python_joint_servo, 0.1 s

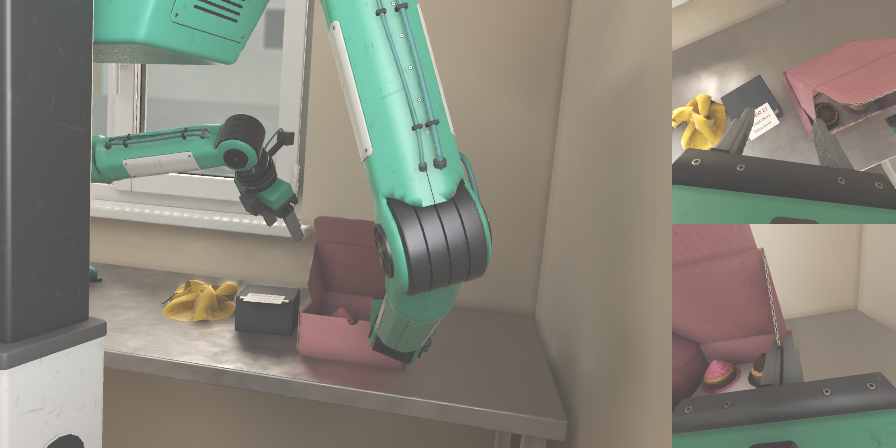R joints -6 23 -29 75 38 32 -16, 541 -237 895, 97 23 1, 23 -97 1, 1. L joints 25 19 -75 114 -13 -88 53, 454 -9 1018, 68 -4 -73, -31 -92 -23, 68. Torso joints 908. Base. Camera -540 -558 1187, 91 40 -14, 41 -91 7
right.servo_j([-0.104, 0.407, -0.512, 1.318, 0.661, 0.561, -0.286])
right.gripper.move(0.001)
left.servo_j([0.428, 0.324, -1.308, 1.981, -0.220, -1.544, 0.918])
left.gripper.move(0.068)
torso.move(0.908)
base.move(0.000, 0.000, 0.000)

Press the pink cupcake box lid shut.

right.servo_j([-0.107, 0.405, -0.506, 1.326, 0.666, 0.538, -0.294])
right.gripper.move(0.000)
left.servo_j([0.507, 0.333, -1.284, 1.992, -0.045, -1.560, 0.753])
